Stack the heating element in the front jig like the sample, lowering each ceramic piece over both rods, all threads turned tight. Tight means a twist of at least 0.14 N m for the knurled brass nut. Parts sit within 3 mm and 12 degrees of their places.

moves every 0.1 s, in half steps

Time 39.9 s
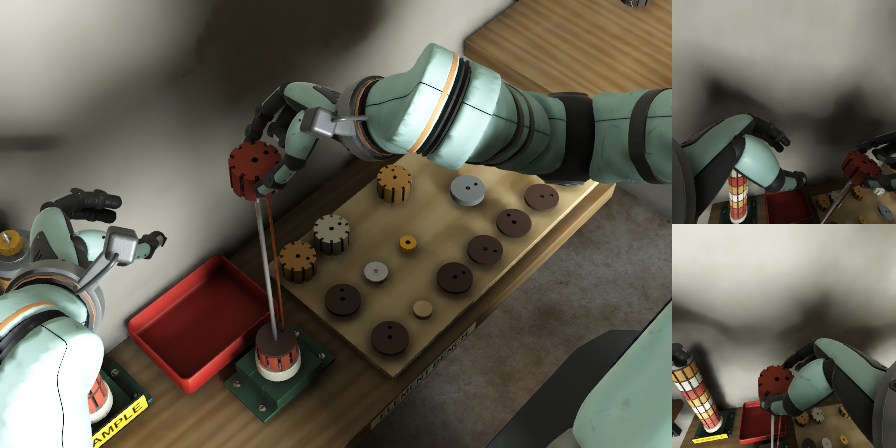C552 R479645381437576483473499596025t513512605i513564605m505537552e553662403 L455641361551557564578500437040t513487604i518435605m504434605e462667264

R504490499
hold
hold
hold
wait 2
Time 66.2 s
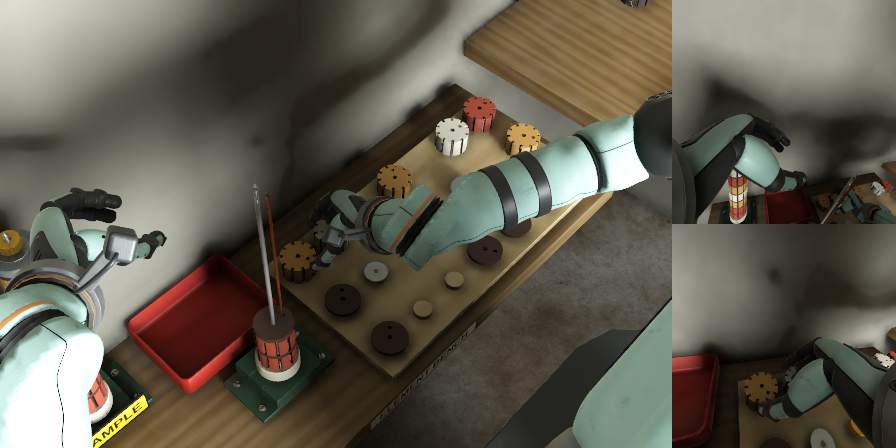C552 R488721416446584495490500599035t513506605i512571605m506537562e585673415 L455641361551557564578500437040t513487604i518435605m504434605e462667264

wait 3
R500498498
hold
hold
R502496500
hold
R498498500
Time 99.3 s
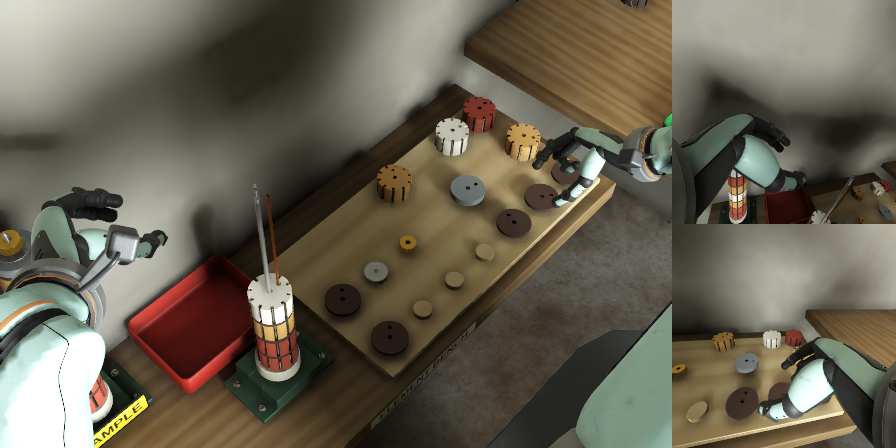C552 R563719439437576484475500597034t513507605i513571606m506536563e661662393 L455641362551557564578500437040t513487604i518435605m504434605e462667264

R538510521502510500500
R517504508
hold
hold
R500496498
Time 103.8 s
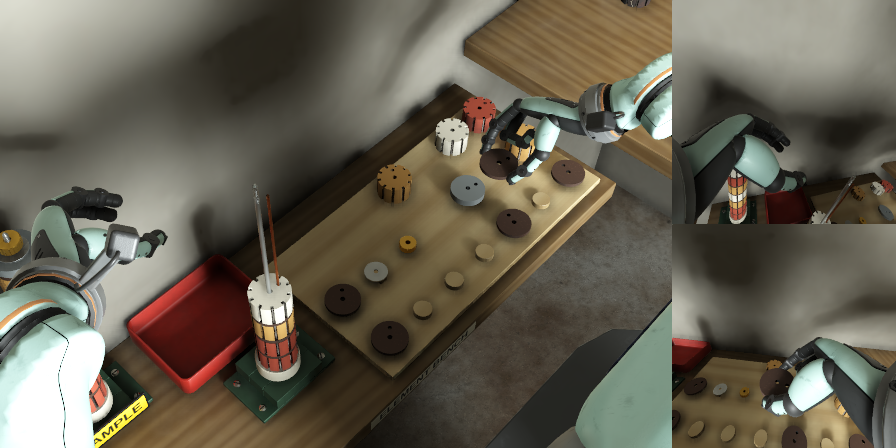C552 R543697427444576468450499586024t512514604i514564606m505537554e651651414 L455641362551557564578500437040t513487604i518435605m504434605e462667264

R432426451500466500500
R432426451500470500500
R432426451500478502500
R430426451500484502500
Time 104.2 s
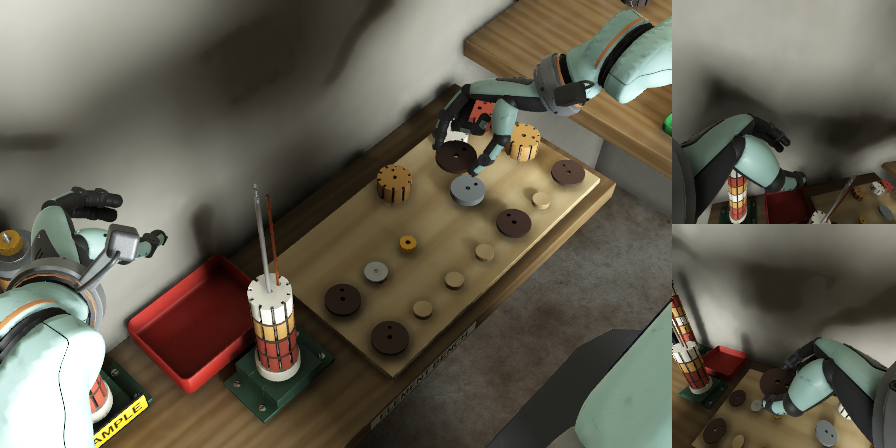C552 R529681416453577456431499573024t512514604i514564606m505537553e637646426 L455641362551557564578500437040t513487604i518435605m504434605e462667264

R432426449500490502500
R434426449
R434428449498496500500
R432428449t503518497i501483496
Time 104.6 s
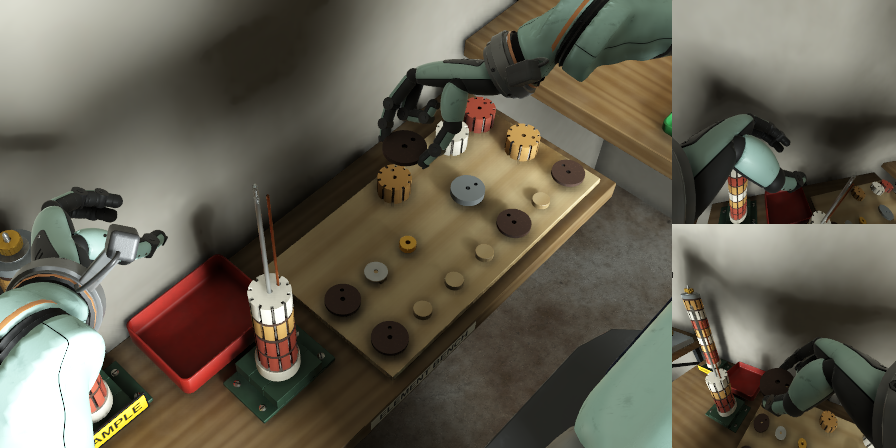C552 R511664404456576453427500568024t512514604i514564606m505537553e617647433 L455641362551557564578500437040t513487604i518435605m504434605e462667264

R434426449500496500500
R434428449
R432434447500498502500
R429442444500498502500
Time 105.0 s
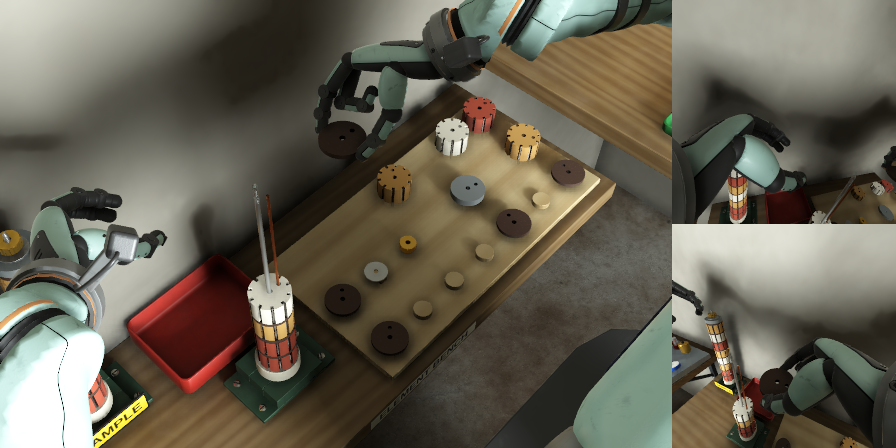C552 R496649393457576452425500566024t514514605i513564605m505537553e591642436 L455641362551557564578500437040t513487604i518435605m504434605e462667264

R425466442
R427492444
R445508459t500518496
R469514476
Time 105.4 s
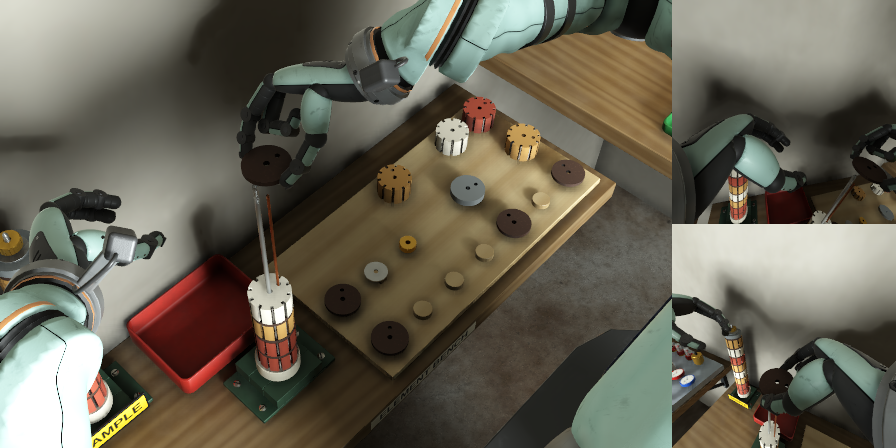C552 R481646382458576451425500566024t514514605i513564605m505537553e571640431 L455641361551557564578500437040t513487604i518435605m504434605e462667264

R489510489
hold
hold
hold
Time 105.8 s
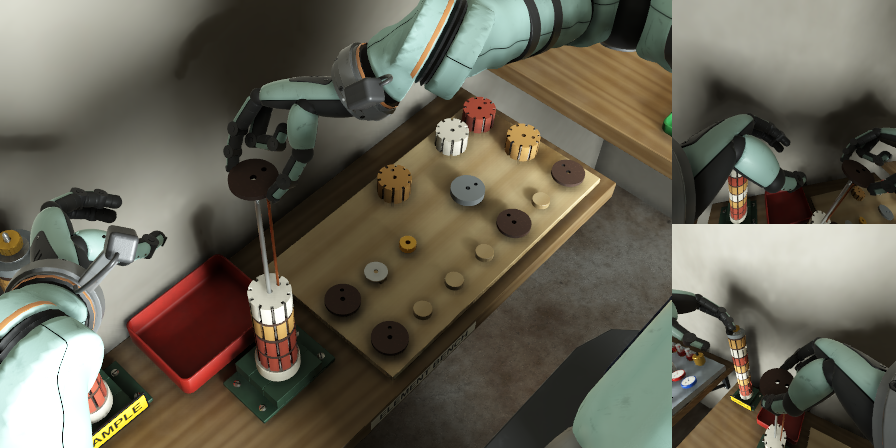C552 R478648380457576451425500566024t513514604i513564605m505537553e569641430 L455641361551557564578500437040t513487604i518435605m504434605e462667264

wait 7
R504496501
hold
hold
R504498501
hold
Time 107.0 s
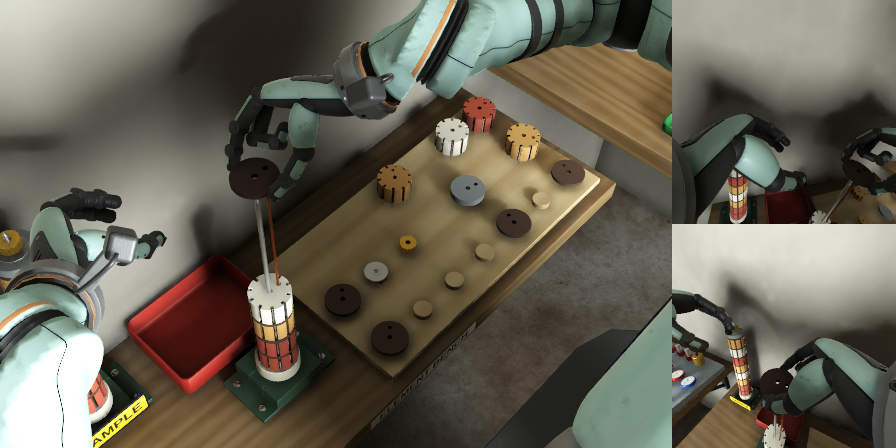C552 R479648380457576451425499566024t513514604i513564605m505537553e570641430 L455641361551557564578500437040t513487604i518435605m504434605e462667264

hold
R502498498504502501500
R500500498506504501500
R502504498504504501500
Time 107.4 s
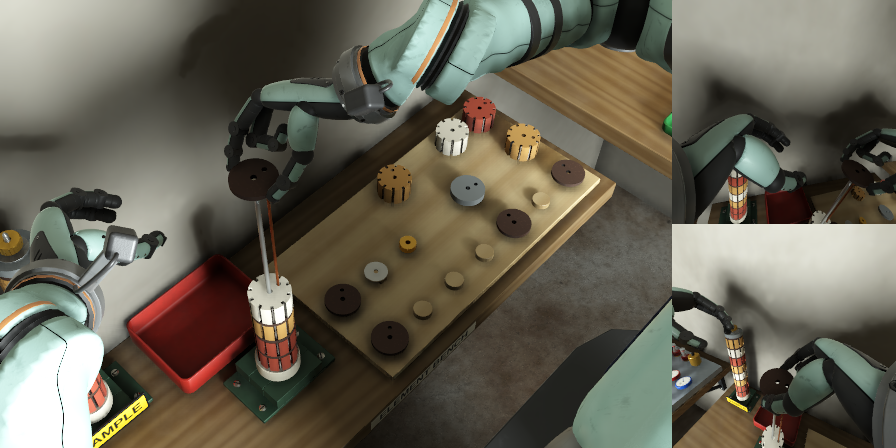C552 R478648380456577454426498567024t513514604i513564605m505537553e569641429 L455641361551557564578500437040t513487604i518435605m504434605e462667264

R504508499
R502508500
R502508500
R504506501
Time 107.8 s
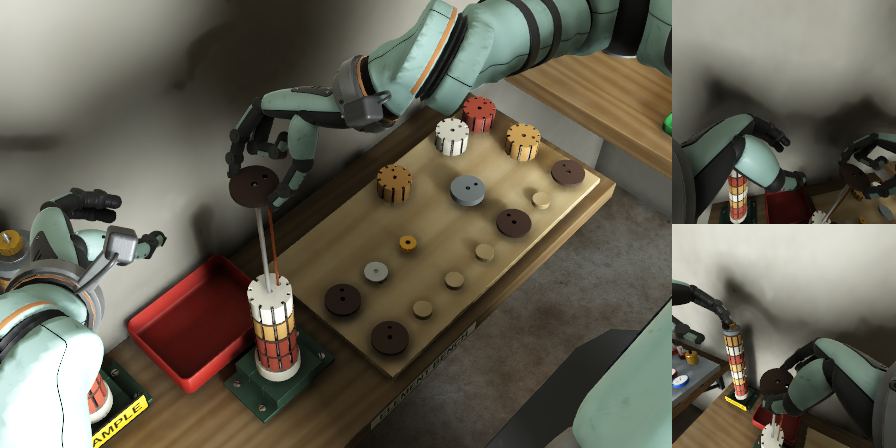C552 R478651380456577455426497568024t513514604i513564605m505537553e569643429 L455641361551557564578500437040t513487604i518435605m504434605e462667264

hold
hold
R502500498
R502512498
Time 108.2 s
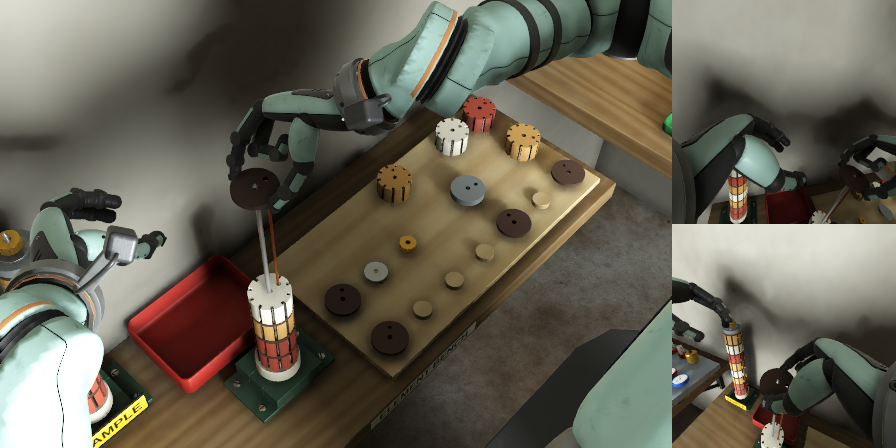C552 R478652380456577455426497568024t513514604i513564605m505537553e569643429 L455641361551557564578500437040t513487604i518435605m504434605e462667264

R502524500
R502532500t500517497
R504538501
R504562499
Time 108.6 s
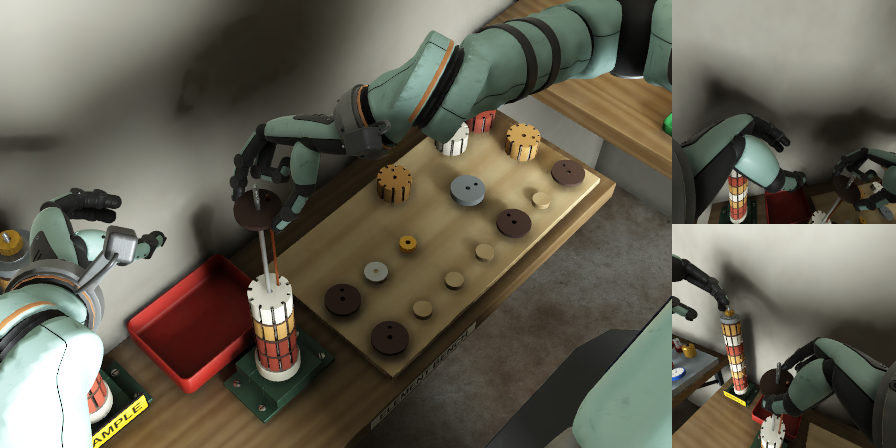C552 R478659380456577455426497568024t512514604i513564605m505537553e572648428 L455641361551557564578500437040t513487604i518435605m504434605e462667264

R502588498
R502600500
R502600500e525548479
R502586500
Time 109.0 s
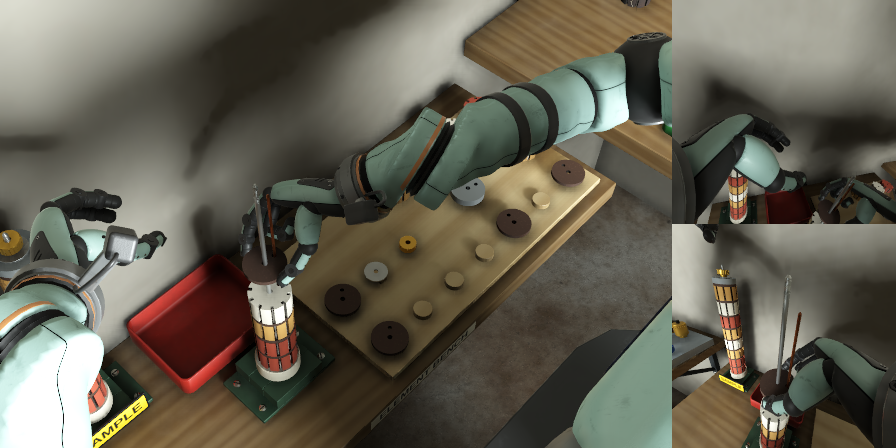C552 R478683380456577455426497567024t512514604i513564605m505537553e577661423 L455641361551557564578500437040t513487604i518435605m504434605e462667264

R504568501
R504544501
R502522498
R502508500
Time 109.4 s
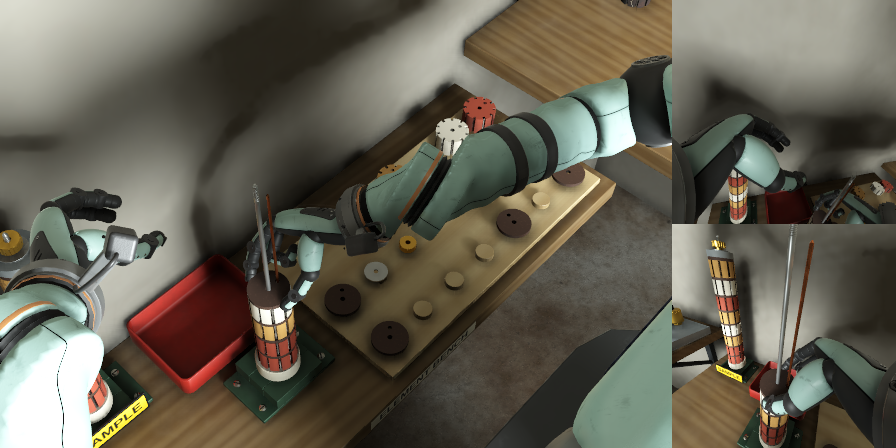C552 R478692380456577455426497567024t512514605i513564605m505537553e580666420 L455641361551557564578500437040t513487604i518435605m504434605e462667264

hold
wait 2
Rt500509499i501491499
R502500500t499500500i500500501
Rt500499500i500501500
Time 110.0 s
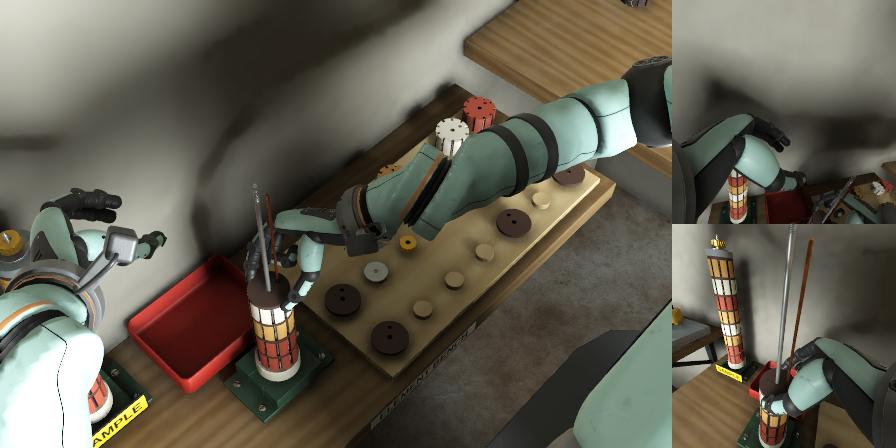C552 R478692380456577455426497568025t513513605i513564605m505537553e580666420 L455641361551557564578500437040t513487604i518435605m504434605e462667264

R504498502t500498500i500501500
R516496514t500498500i500502500
R534496533t499498500i500502500
R552500553t499495500i499506500m500499503e556478533
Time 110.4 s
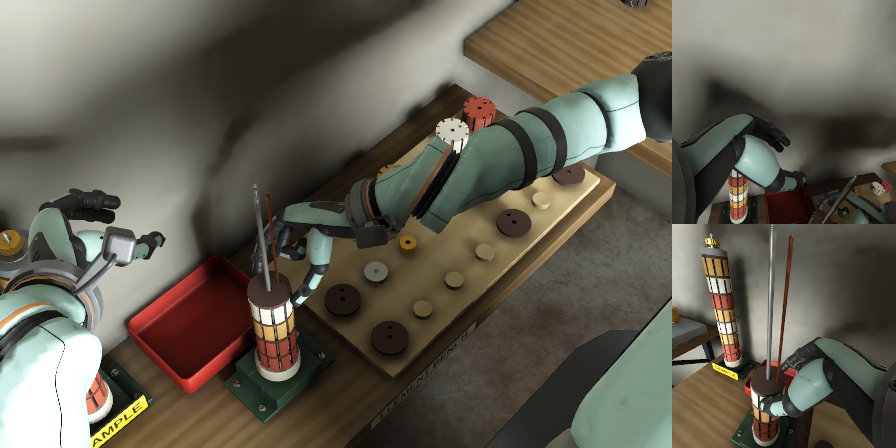C552 R482692384456578455426497568029t513510605i513567606m505537553e585665422 L455641361551557564578500437040t513487604i518435605m504434605e462667264

R562506564500500498500t499496500m500500505e572470537
R570514569i500503500m500500505e579470530
R572518570500502500500m500500505e584470525
R572522570500502500500m500500504
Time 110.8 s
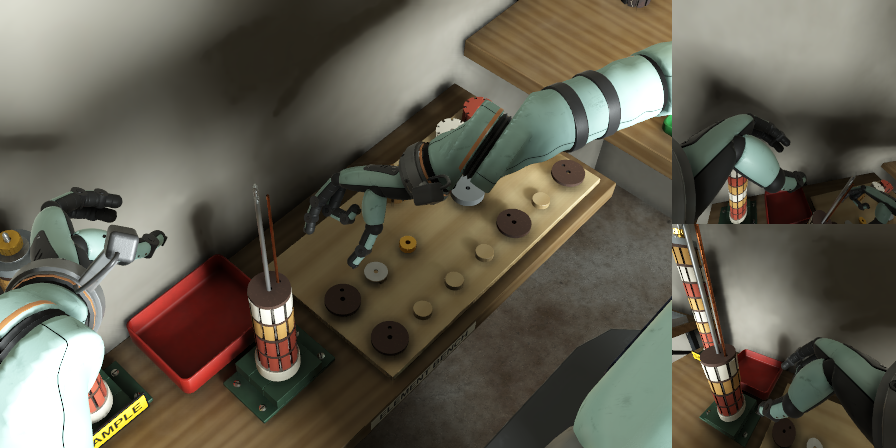C552 R496696399456578455427498568035t513507605i513572606m505537559e602659429 L455641362551557564578500437040t513487604i518435605m504434605e462667264

R569524571502502498500m500500504
R569524571m500500502
R572524570500502498500
R572522570500504498500
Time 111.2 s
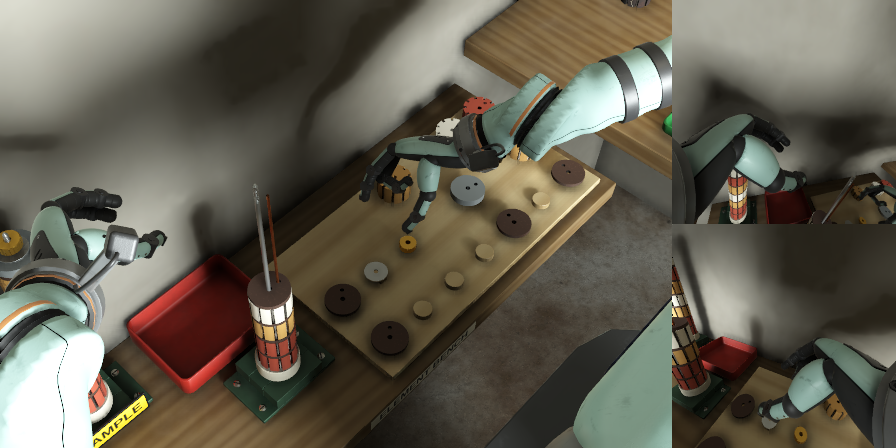C552 R512701415456579456428498569035t512506605i513571606m505537562e619651431 L455641362551557564578500437040t513487604i518435605m504434605e462667264

R570522569502506496500
R570524569505508495500e542456503
R570524569505510493500e536458501
R570522569505512491500e533468496
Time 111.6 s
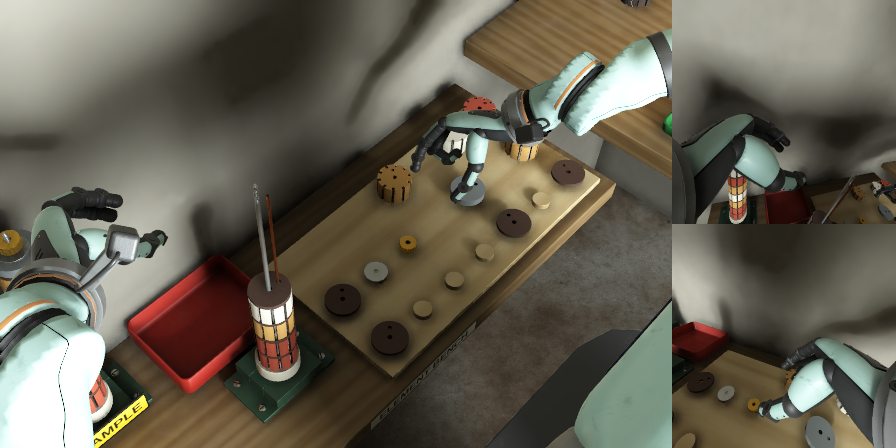C552 R528707431457581461432499573035t512506605i513571606m505537562e630642431 L455641362551557564578500437040t513487604i518435605m504434605e462667264

R570522569507514489500
R570524568508516487500
R570522568508518487500
R570522568510518487500
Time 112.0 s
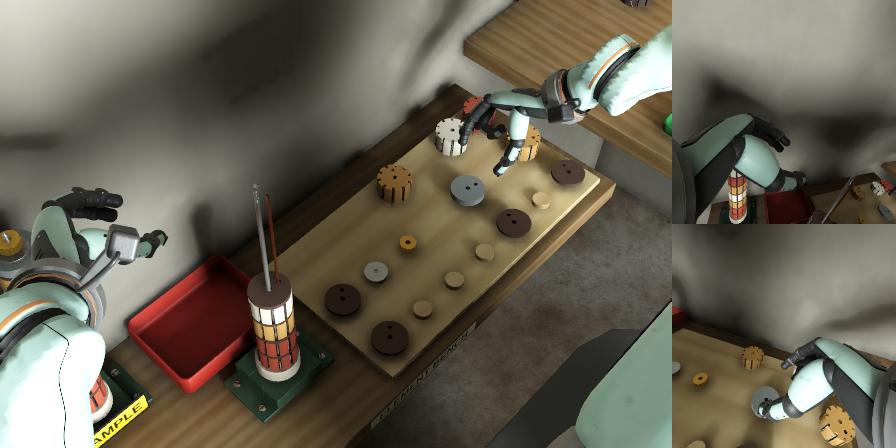C552 R543713447460587470441500581035t512506605i513571606m505537562e637637430 L455641362551557564578500437040t513487604i518435605m504434605e462667264

R568522567510518487500
R566522565508518487500
R563518563508518487500
R546512546507514491500
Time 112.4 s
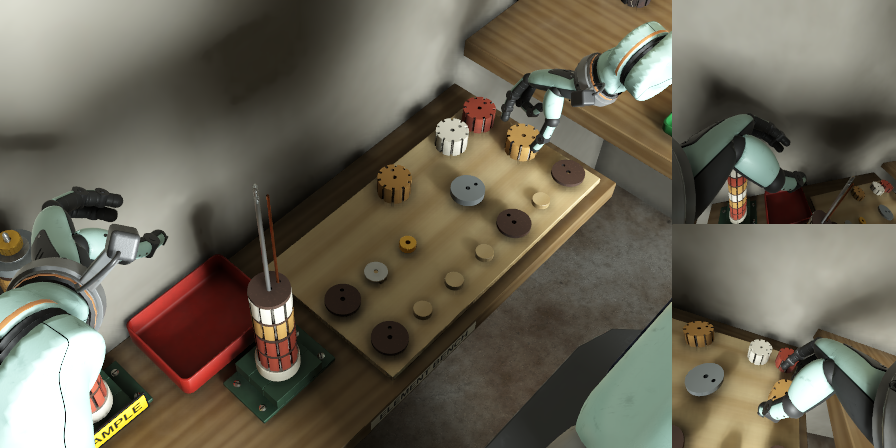C552 R558719463466592481453501588035t512506605i513571606m505537562e640635428 L455641362551557564578500437040t513487604i518435605m504434605e462667264

R529508528505508495500
R515502512502504496500
hold
hold
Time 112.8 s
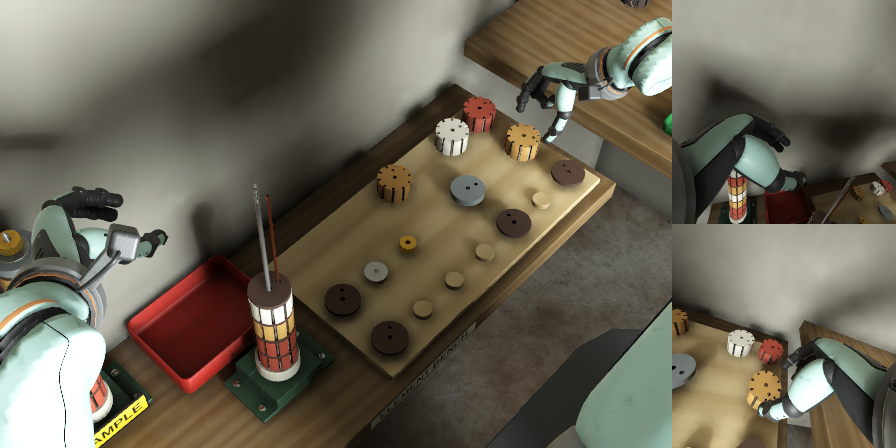C552 R562720467467593484456500590035t512506605i513571606m505537562e641635428 L455641362551557564578500437040t513487604i518435605m504434605e462667264

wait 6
R498498498
hold
hold
R500496498
hold
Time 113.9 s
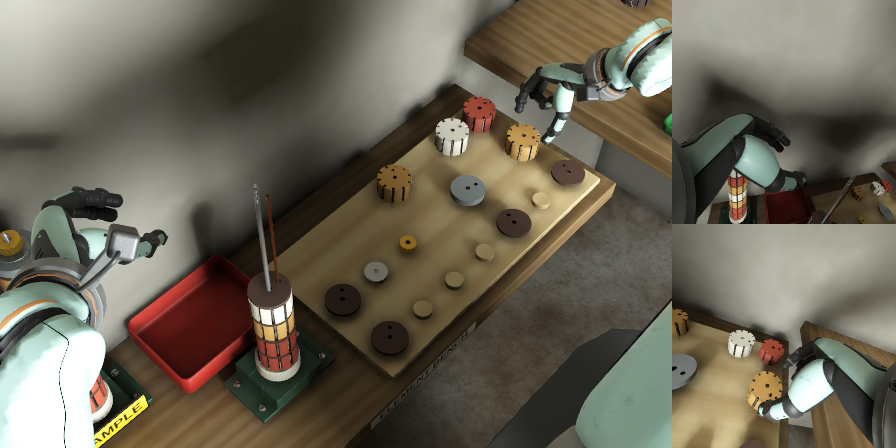C552 R562720467467593484456500590035t512506605i513571606m505537562e640635428 L455641362551557564578500437040t513487604i518435605m504434605e462667264

R498498498
R492512497
R486526496
R490528497
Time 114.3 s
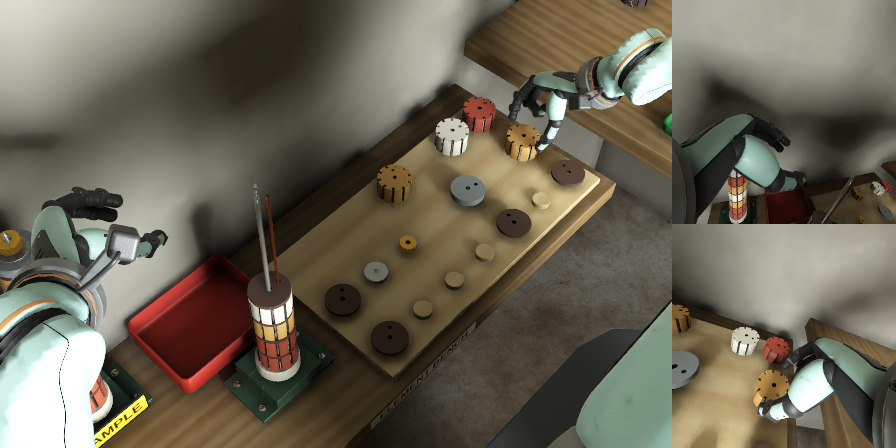C552 R560724466467593484456500590035t512506605i513571606m505537562e639639428 L455641362551557564578500437040t513487604i518435605m504434605e462667264

R496524499
R500514498
hold
hold
hold
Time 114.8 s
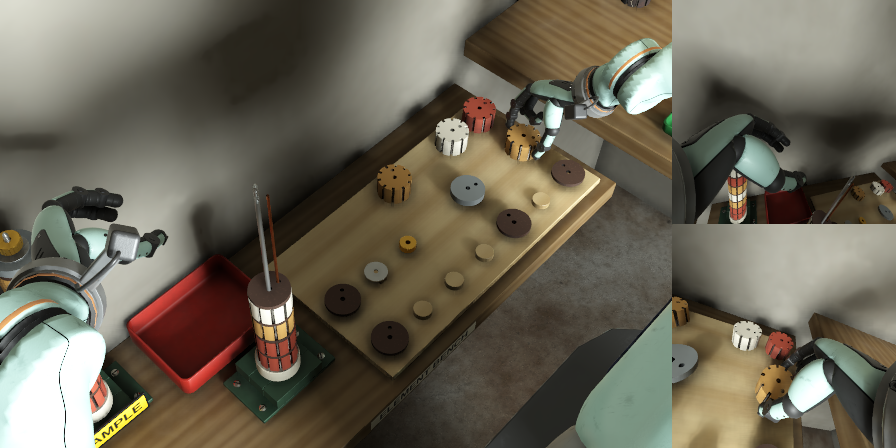C552 R560727466467593484456500590035t512506605i513571606m505537562e638642427 L455641362551557564578500437040t513487604i518435605m504434605e462667264

Rt500505500i499497500
Rt500510500i499491500
Rt500510500i500490500
Rt500503499i500498499
Rt501507499i501494499m500500498
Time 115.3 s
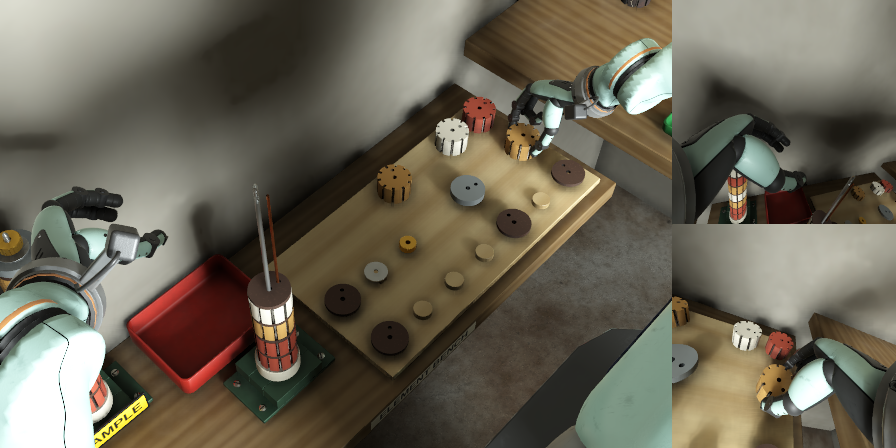C552 R560727466467593484456500590027t512512605i512566606m505537562e638642427 L455641362551557564578500437040t513487604i518435605m504434605e462667264

Rt501513498i502488498m500500497
R500484498t501514498i502486498
R501460496t501517497i502483497m500500497
R490438487t501517497i501483497e507454511
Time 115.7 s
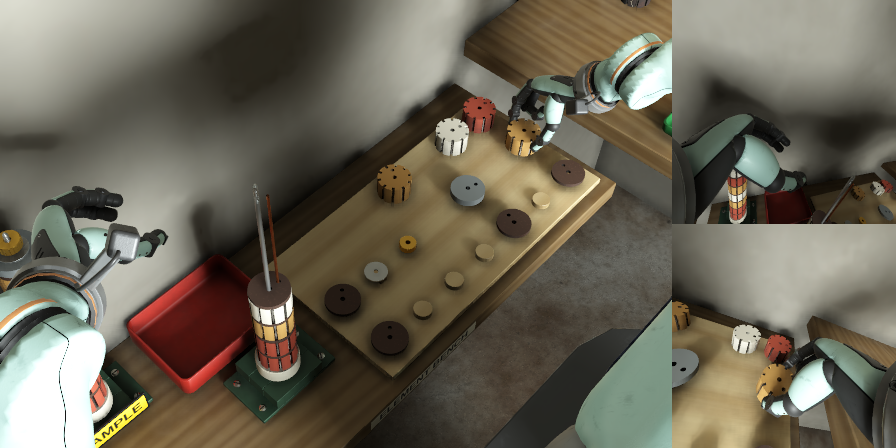C552 R560725466467593484456500590025t512513604i513566605m505537559e639639428 L455641362551557564578500437040t513487604i518435605m504434605e462667264

R474422470500498500500m500500497
R458420454500496500500t502517497
R447424443500496500500m500500497
R445432438500496500500
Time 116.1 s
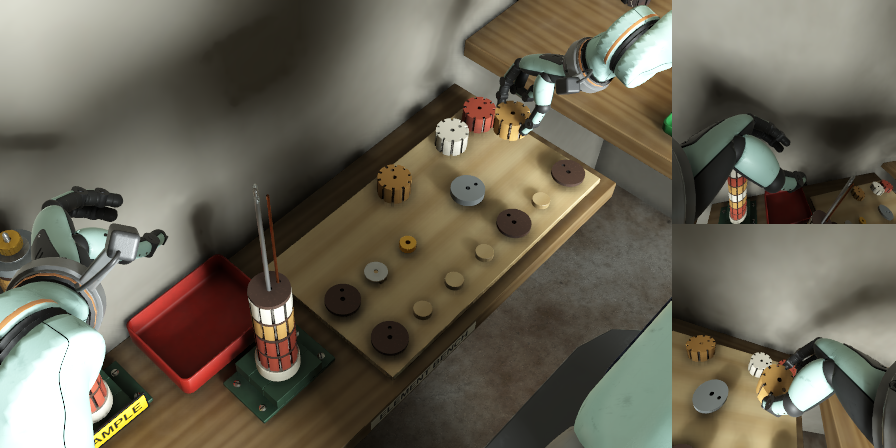C552 R553710459468593484455500589025t512514604i513565605m505537556e639631430 L455641362551557564578500437040t513487604i518435605m504434605e462667264

R445434438500496500500
R443434438500496502500m500501498
R444434436498494502500
R444434436498494500500e461496517
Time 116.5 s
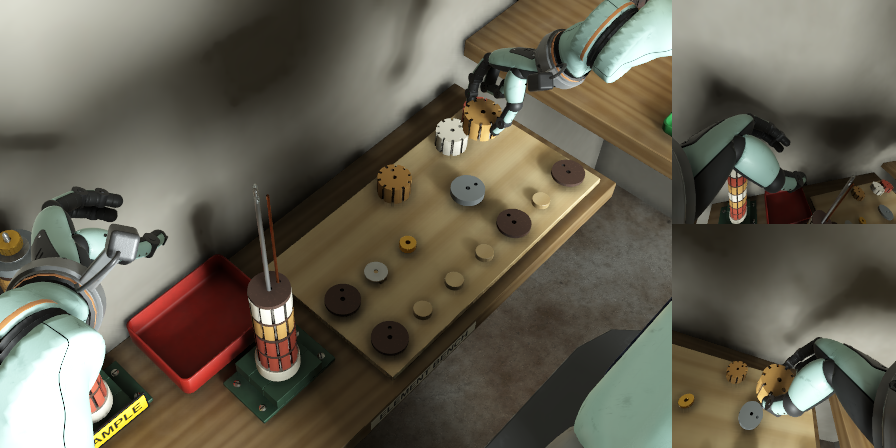C552 R540695446468593483452499588025t512514604i512565605m505538554e635629432 L455641362551557564578500437040t513487604i518435605m504434605e462667264

R443434438500496500500e453496520
R443434438500492500500e451502520
R443434438500486500500e447500519
R445436440500478502500
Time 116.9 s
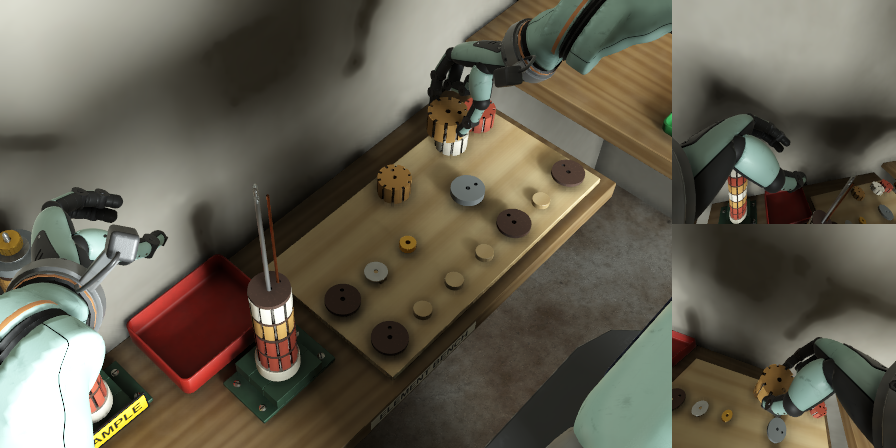C552 R526680430470593481446500584025t513514604i512565605m505538553e624629437 L455641362551557564578500437040t513487604i518435605m504434605e462667264

R451440445498470502500
R454444450498466500500
R456446454500466500500
R458450454500466502500
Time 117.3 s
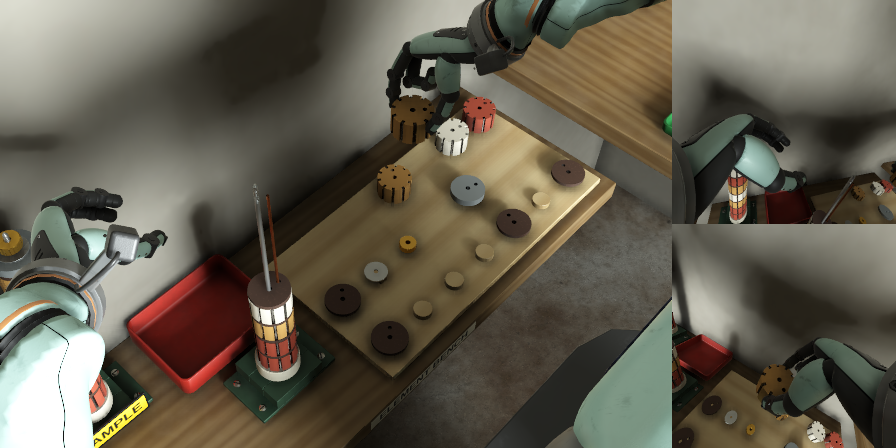C552 R515668419476593474427500569025t513514604i512565605m505538553e613626439 L455641362551557564578500437040t513487604i518435605m504434605e462667264

R458450454500464502500
R458448454500464500500
R460450454500464500500
R460450454500464502500
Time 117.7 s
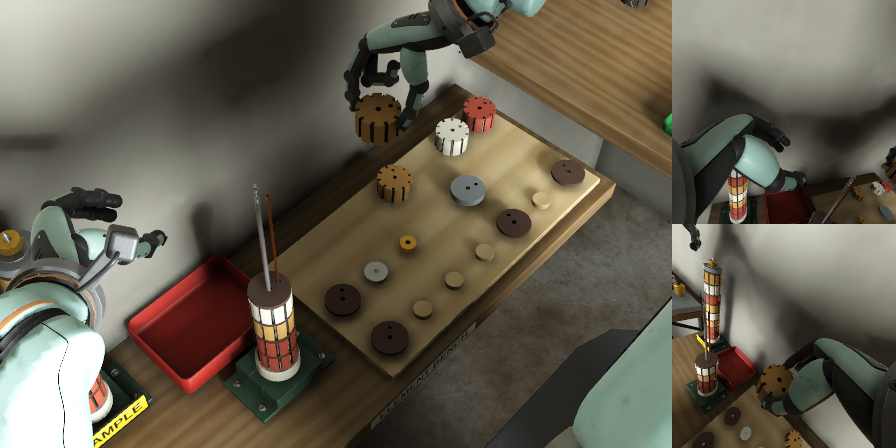C552 R507658410483593469413500549025t513514604i512565605m505538553e602623441 L455641362551557564578500437040t513487604i518435605m504434605e462667264

R458448454500466502500
R458450454500466500500
R458450454498466500500
R456452452498466502500
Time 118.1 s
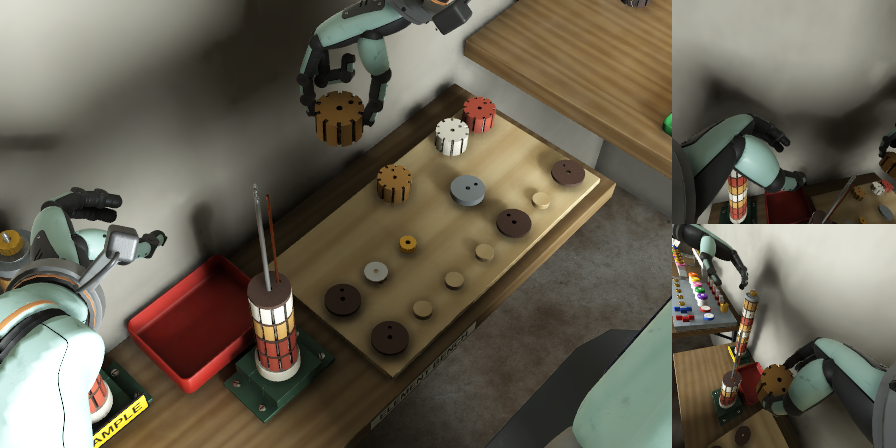C552 R496647398493593465402500521025t513514604i512565605m505538553e588619440 L455641362551557564578500437040t513487604i518435605m504434605e462667264

R449454445500466502500
R444466436500474500500
R438488432500488500500
R447504441500496502500
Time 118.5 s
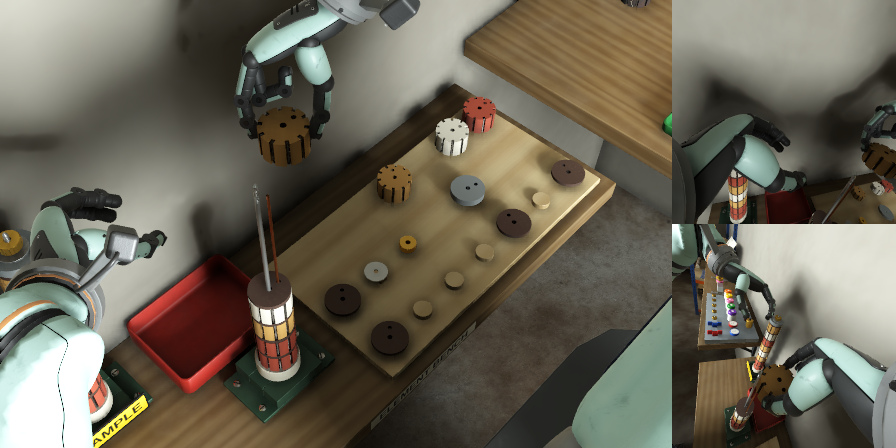C552 R483640385500593464400501502025t513514604i512565605m505538553e570617435 L455641362551557564578500437040t513487604i518435605m504434605e462667264

R467512459
R486512480
R499504494
hold
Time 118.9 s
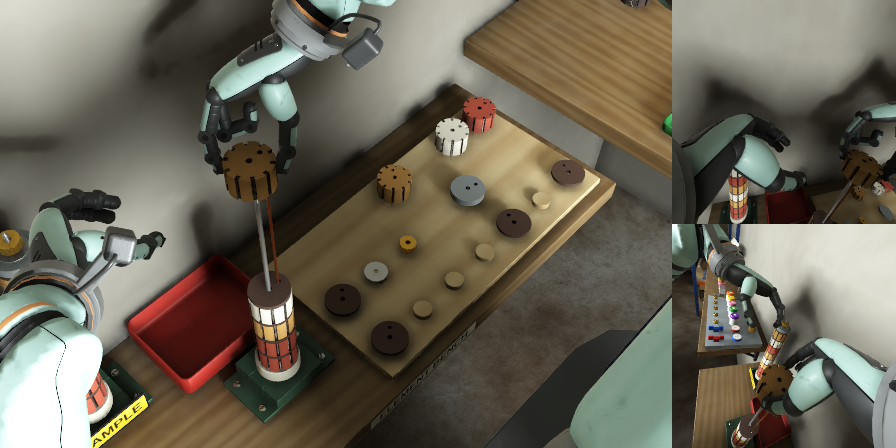C552 R478643379500593464400500501025t513514604i512565605m505538553e564618432 L455641361551557564578500437040t513487604i518435605m504434605e462667264

hold
R502498500
hold
hold
hold
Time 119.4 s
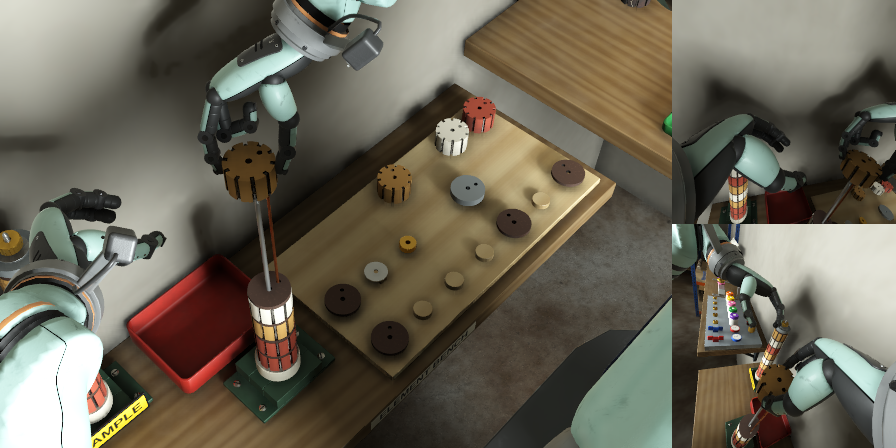C552 R478643379499593464400500501025t513514604i512565605m505538553e564619432 L455641361551557564578500437040t513487604i518435605m504434605e462667264

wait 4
R506496501
hold
hold
hold
